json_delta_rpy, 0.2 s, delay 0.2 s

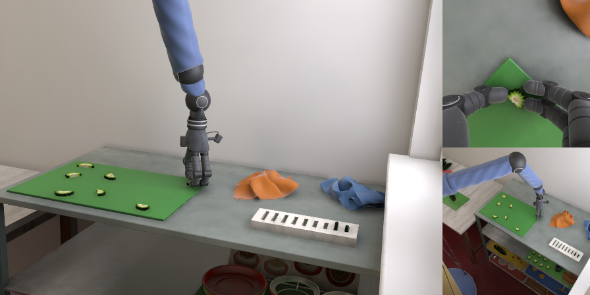R 171 -1010 10, 1 1 -100, -98 17 -1, 24, tips 0 -24 158, 15 21 159, -15 23 159. Base. Camera -1106 -301 515, 82 -51 -26, -52 -85 5

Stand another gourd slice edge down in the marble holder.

{"arm": {"position": {"x": 0.2, "y": -0.2, "z": 3.1}, "grip": 0.06, "index": {"index_x": 0.0, "index_y": 0.1, "index_z": 0.9}}}
